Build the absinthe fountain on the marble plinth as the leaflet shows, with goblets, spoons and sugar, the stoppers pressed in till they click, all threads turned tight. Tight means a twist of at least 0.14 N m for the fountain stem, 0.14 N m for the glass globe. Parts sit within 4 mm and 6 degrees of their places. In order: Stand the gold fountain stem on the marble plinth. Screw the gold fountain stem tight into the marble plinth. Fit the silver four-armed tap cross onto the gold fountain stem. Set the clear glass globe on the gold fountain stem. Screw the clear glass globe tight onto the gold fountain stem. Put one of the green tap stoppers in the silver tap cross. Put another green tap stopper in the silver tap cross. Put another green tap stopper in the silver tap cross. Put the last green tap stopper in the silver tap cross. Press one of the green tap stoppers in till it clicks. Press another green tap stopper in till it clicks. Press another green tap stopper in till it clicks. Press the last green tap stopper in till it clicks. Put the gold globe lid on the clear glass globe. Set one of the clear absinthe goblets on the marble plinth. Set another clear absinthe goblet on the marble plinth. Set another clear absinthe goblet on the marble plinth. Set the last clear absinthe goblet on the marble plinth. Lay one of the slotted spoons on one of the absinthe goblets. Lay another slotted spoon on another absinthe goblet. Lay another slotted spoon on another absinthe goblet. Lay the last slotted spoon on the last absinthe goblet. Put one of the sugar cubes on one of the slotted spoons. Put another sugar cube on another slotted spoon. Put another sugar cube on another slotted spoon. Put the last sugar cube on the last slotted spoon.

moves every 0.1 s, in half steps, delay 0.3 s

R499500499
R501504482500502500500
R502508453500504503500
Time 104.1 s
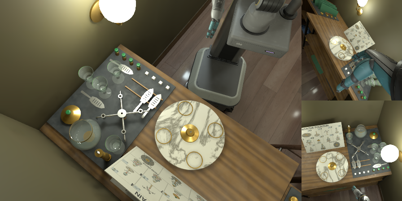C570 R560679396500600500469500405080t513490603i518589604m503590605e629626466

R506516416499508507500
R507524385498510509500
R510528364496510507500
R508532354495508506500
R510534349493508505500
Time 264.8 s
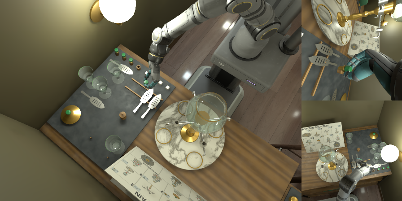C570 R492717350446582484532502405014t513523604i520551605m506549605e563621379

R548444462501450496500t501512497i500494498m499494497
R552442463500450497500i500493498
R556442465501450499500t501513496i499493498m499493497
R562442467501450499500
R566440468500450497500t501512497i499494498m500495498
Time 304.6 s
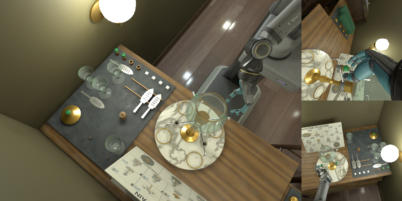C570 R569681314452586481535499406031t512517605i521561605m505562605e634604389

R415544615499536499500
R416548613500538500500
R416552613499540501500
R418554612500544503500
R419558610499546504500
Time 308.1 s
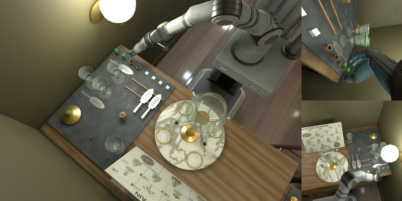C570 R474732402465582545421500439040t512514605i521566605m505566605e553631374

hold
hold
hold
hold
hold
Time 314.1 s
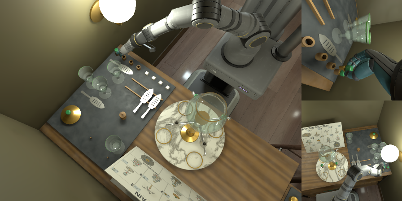C570 R461734403465582545421500438014t513525604i520553605m505552605e540635374

R525388422500524497500
R527386414500524497500t500512497i499495499
R529390408500524497500t500514496i499494499m500493497
R531394401500524497500t501515495i499493498
R532398397500524497500t501516495m499492497
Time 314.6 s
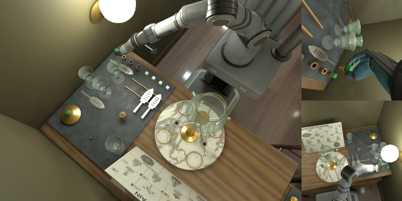C570 R464719394470582549415501447014t513525604i520553605m505552605e551624369

R531404391500524497500
R533410387499522499500
R535416381500520500500
R538424378500520500500
R541430375501520499500
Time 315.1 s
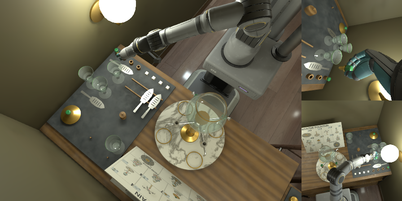C570 R469700377479583553408502460014t513526604i521552605m505552605e568616358

R542438373501518499500e535508470
R545444370501518499500t501513496m500493497
R547452370500516500500t500510497i499495499m500495498
R552458369500516500500
R556464370500514500500
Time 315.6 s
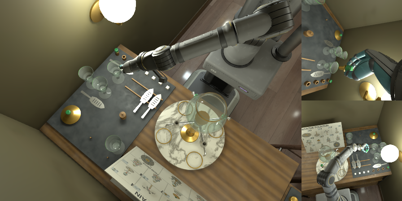C570 R477683351488583555403503475014t513526604i521552605m505551605e580616350

R560470368500512500500
R565476372500510500500
R570484372500508500500
R575490376500506500500
R580494379499504499500
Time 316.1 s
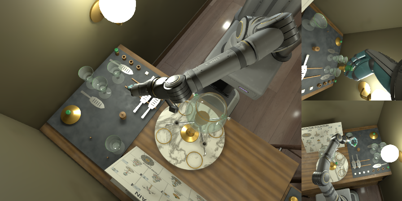C570 R488674324494583556401503485014t513525604i520553605m505552605e583620342

R585500383
R591506388499498499500
R600512396499494501500
R609516404499490501500
R618520418499486501500
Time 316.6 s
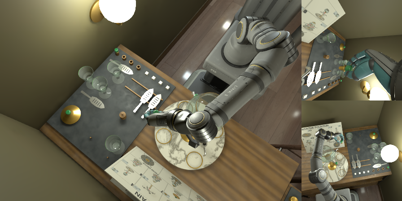C570 R503672299496583556401503489014t513525604i520553605m505552605e585629334

R623524430499480499500
R629530450499472499500
R627530467500466500500
R610528486500468500500
R585522499500472500500
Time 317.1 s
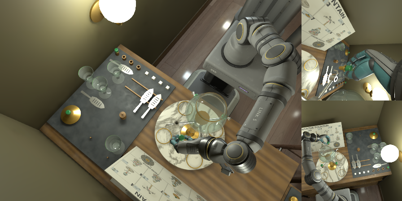C570 R524675279491583555402502482014t513525604i520553605m505552605e593634329

R550514505
R526506504499490499500e525488514
R509502502
hold
hold
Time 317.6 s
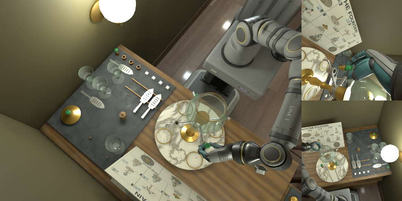C570 R545680275480583552407501463014t513525604i520553605m505552605e606628335

hold
hold
Rt501511497i498494498
hold
hold
hold
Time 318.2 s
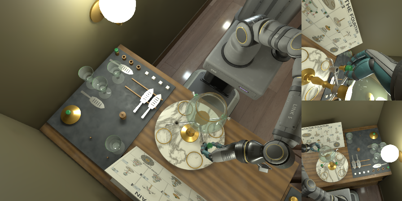C570 R546681275480584551408502461014t513525604i520553605m505552605e608627335

hold
R497500503
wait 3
R497500503
R499502507
R501506511497498500500
R502510513496498499500
R502510513496500499500
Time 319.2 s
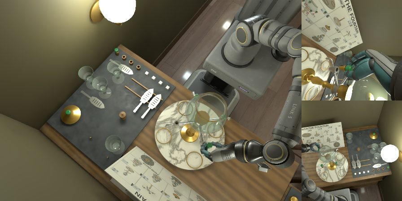C570 R546681276480584551408502461014t513525604i519553605m505552605e608627336

R501508511496500499500
R498506509
R492508509
R489508506
R486508506
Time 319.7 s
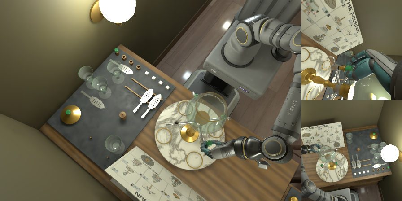C570 R547683278480585549408501461014t513525604i519553605m505552605e609625338

R490510505
R494510503
hold
Rt500511497
hold
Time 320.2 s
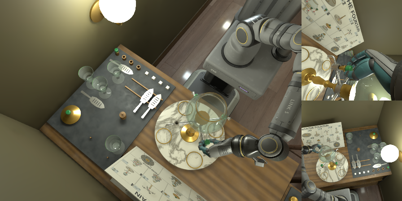C570 R545684279480585548408501461014t513525604i519553605m505552605e609625338

hold
R499512501
R499522501t500508498i500496499m500496499
R499522501t500503499i500499499m500499499
R499514501t500499500i500501500m500501500
